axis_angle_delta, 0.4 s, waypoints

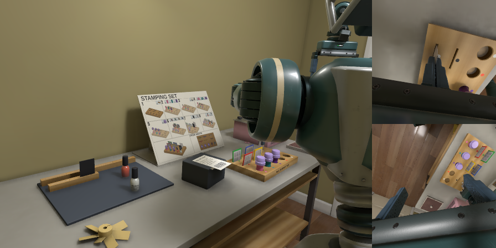R 410 -69 379, 0 0 -100, 0 100 0, 110. L 625 85 68, 1 0 -100, -64 -77 0, 0. Base. Camera -521 349 414, 97 8 -24, 9 -99 5

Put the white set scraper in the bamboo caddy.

right position: 0.0 0.0 0.0
left position: 0.0 0.0 0.0; rotation: -1.00 -0.03 0.03 0.1; gripper: 1.3
